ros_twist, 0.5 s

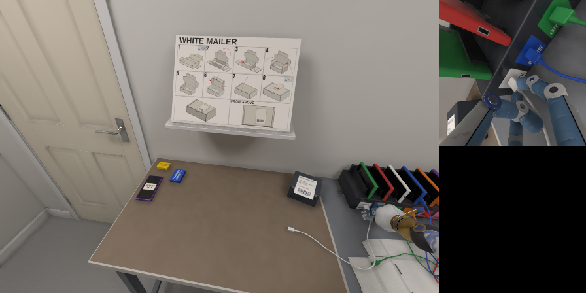R 605 -347 54, 82 0 -58, -58 0 -82, 25, tips 0 27 99, 13 7 147, -11 14 147. Base. Camera 25 166 719, 79 13 -60, 17 -99 0

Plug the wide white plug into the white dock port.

twist: {linear: {x: 0.000, y: 0.000, z: 0.000}, angular: {x: 0.00, y: 0.00, z: 0.00}}
gripper: {position: 0.019}
thumb: {thumb_x: 0.000, thumb_y: 0.002, thumb_z: 0.002}
index: {index_x: 0.000, index_y: 0.000, index_z: 0.000}
middle: {middle_x: -0.007, middle_y: -0.035, middle_z: -0.002}
cmd_vel: {linear: {x: 0.000, y: 0.000}, angular: {z: 0.000}}
